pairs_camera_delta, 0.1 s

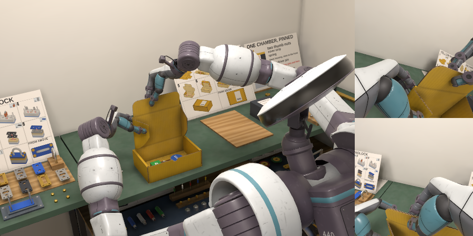R -102 -69 1699, -34 91 25, -45 -39 81, 0, tips 22 46 153, 31 63 154, 6 64 154. L -153 34 1721, 80 24 55, 44 38 -81, 44, tips 21 -22 153, 30 -86 154, 6 -87 155. Base. Camera 1849, -5 -89 -45

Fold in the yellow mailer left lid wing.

R: position x=-1 y=+7 z=+5 rotation rx=-0.2 ry=+0.1 rz=-0.3 thumb thumb_x=-1 thumb_y=+27 thumb_z=-10 index index_x=-2 index_y=-18 index_z=-9 middle middle_x=+0 middle_y=-10 middle_z=-6 | L: position x=-2 y=+2 z=-1 rotation rx=-0.1 ry=+0.0 rz=-0.1 grip=-3 thumb thumb_x=+1 thumb_y=-4 thumb_z=+0 index index_x=+0 index_y=-1 index_z=+0 middle middle_x=+0 middle_y=+0 middle_z=+0 | base forward=+0 left=+0 turn_left=+0.0
